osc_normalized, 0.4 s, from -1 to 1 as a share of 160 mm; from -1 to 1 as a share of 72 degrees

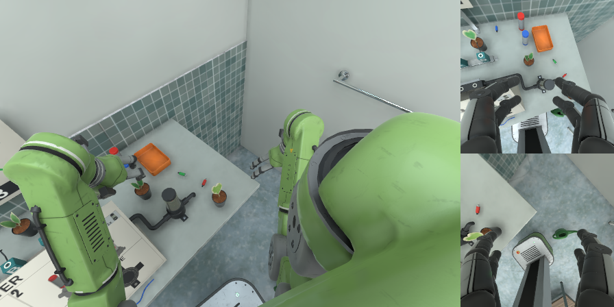R 330 -400 185, 15 3 -99, -54 -83 -11, 126, tips 18 -74 147, 18 74 147, -18 74 147, -18 -74 147. L 483 20 339, 41 -18 -89, -10 -98 15, 56, tips 18 36 147, 18 -36 146, -18 -36 146, -18 36 146. Base. Camera 92 -43 818, 49 -35 -80, -58 -81 0

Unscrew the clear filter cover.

[0.007, -0.002, -0.003, 0.000, 0.000, 0.000, -1.00, 0.000, 0.000, 0.000, 0.000, 0.000, 0.000, 0.000, 0.000, 0.000, 0.000, 0.000, 0.000, 0.014, -0.259, -0.379, 0.106, 0.148, -0.143, 0.12, 0.000, 0.000, 0.000, 0.000, 0.000, 0.000, 0.000, 0.000, 0.000, 0.000, 0.000, 0.000, 0.000, 0.000, 0.000]
